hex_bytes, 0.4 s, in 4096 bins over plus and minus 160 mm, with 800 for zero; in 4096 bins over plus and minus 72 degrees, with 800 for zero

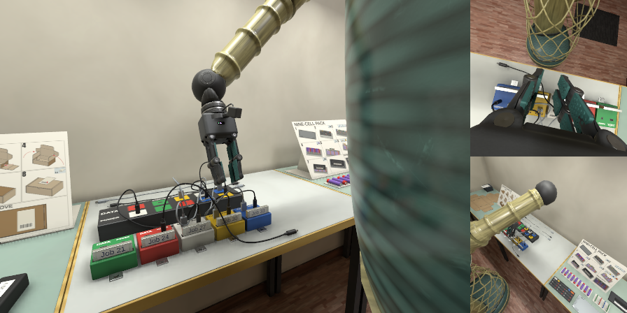R -20 142 495, 20 89 -40, -91 1 -43, 30. Base. Camera 1096, 0 20 98, 100 2 0

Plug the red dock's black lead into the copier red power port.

88D57E82D9F599A52EBBD800800800
